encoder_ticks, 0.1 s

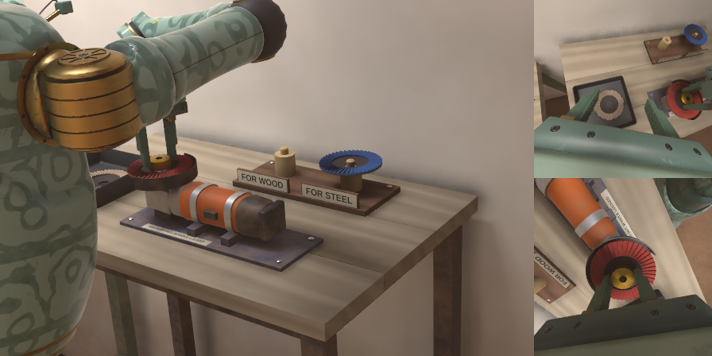R joints 102 5 -101 90 -115 95 -12, 446 36 121, 0 0 -100, -92 39 0, 39. L joints 77 70 -64 130 -134 78 10, 487 238 209, 54 -29 -79, -48 -88 0, 80. Torso joints 308. Base. Camera -576 -980 645, 74 56 -38, 58 -81 -7
3207,2110,900,3071,737,3131,1914,39,2922,2842,1318,3525,529,2938,2165,80,308,0,0,2048

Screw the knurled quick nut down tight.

3185,2115,927,3072,700,3165,2236,29,2922,2842,1318,3526,528,2939,2166,80,308,0,0,2048
